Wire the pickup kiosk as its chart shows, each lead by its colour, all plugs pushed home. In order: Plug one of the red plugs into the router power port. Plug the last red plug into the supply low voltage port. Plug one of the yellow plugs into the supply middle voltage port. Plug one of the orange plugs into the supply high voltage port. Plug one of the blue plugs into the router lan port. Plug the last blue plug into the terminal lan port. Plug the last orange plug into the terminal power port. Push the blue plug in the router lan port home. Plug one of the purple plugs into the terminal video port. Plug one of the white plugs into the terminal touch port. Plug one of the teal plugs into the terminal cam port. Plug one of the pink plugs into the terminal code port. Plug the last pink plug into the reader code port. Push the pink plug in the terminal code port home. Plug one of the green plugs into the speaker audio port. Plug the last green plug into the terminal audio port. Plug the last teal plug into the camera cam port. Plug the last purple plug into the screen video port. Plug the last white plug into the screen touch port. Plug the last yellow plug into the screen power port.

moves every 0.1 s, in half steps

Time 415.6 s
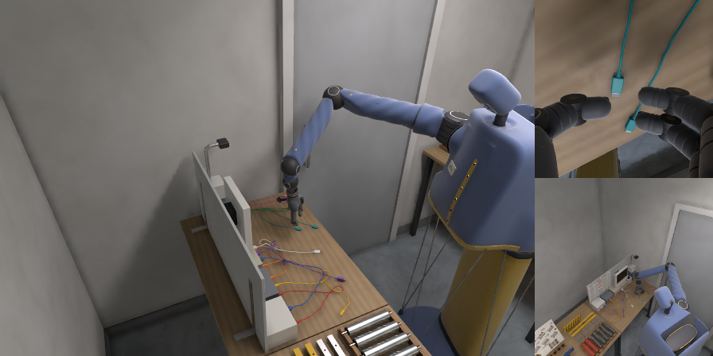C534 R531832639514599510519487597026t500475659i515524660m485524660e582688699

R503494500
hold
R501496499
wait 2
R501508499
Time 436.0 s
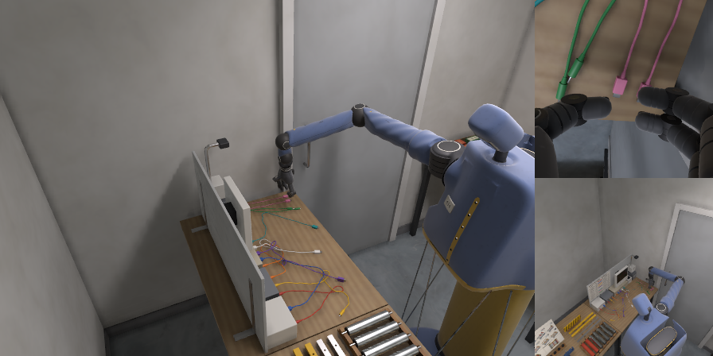C534 R520832700503599516452487587026t500475659i515524660m485524660e619719712

R501498499
R500508500t500501500i500499500m500499500e488498495
R500518500500502500500
R500534503501504499500
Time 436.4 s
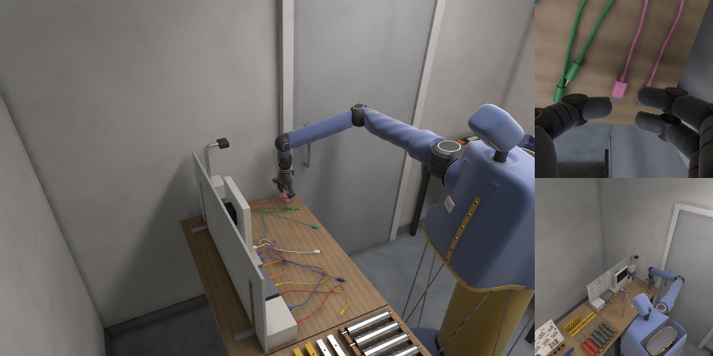C534 R520835700504599516452487587024t500476659i515523660m485523660e618719712

R502548504500506497500
R500552503499506499500
R500548503500504500500
R503534500
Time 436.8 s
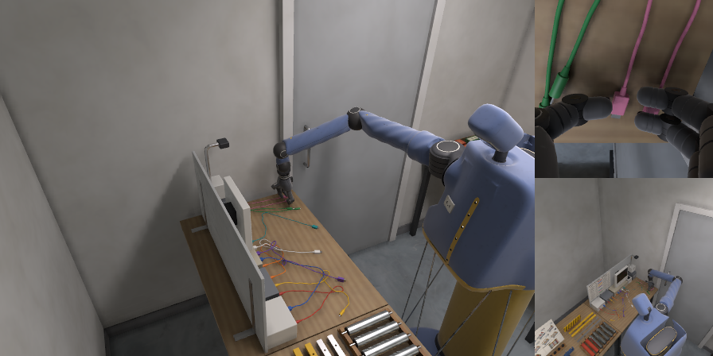C534 R520846701506599516455488589024t500476659i515523660m485523660e614723710

R504518498
R504508496
R504504490
R504502487
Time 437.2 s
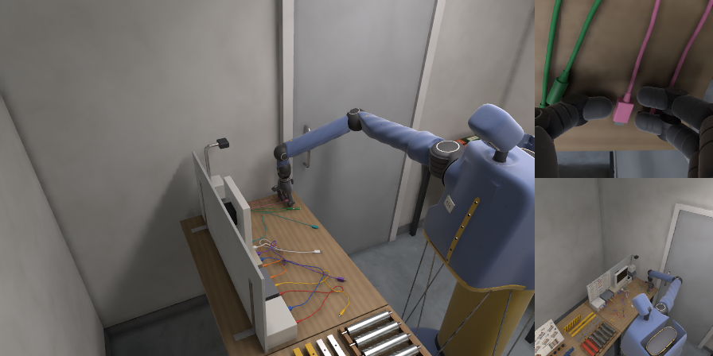C534 R520849700506599516455488589024t500476659i515523660m485523660e614724709

R505502486
hold
hold
Rt500498501
hold
